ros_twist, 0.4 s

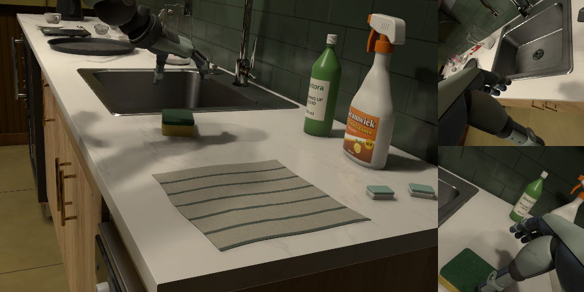R 653 -324 1027, 42 4 -91, 52 -83 21, 80, tips 13 -7 104, 18 86 105, 3 86 105, -10 87 102. L 560 -49 1177, 0 0 -100, -100 0 0, 81, tips 13 10 103, 18 -89 104, 3 -89 105, -11 -90 102. Camera -187 -701 1212, 89 30 -33, 35 -94 8

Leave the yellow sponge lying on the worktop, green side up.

right_twist: {linear: {x: -0.049, y: -0.026, z: 0.054}, angular: {x: 0.00, y: 0.00, z: 0.00}}
right_gripper: {position: 0.081}
right_thumb: {thumb_x: 0.000, thumb_y: 0.000, thumb_z: 0.000}
right_index: {index_x: 0.000, index_y: 0.000, index_z: 0.000}
right_middle: {middle_x: 0.000, middle_y: 0.000, middle_z: 0.000}
right_ring: {ring_x: 0.000, ring_y: 0.000, ring_z: 0.000}
left_twist: {linear: {x: 0.000, y: -0.001, z: 0.000}, angular: {x: 0.00, y: 0.00, z: 0.00}}
left_gripper: {position: 0.081}
left_thumb: {thumb_x: 0.000, thumb_y: 0.000, thumb_z: 0.000}
left_index: {index_x: 0.000, index_y: 0.000, index_z: 0.000}
left_middle: {middle_x: 0.000, middle_y: 0.000, middle_z: 0.000}
left_ring: {ring_x: 0.000, ring_y: 0.000, ring_z: 0.000}
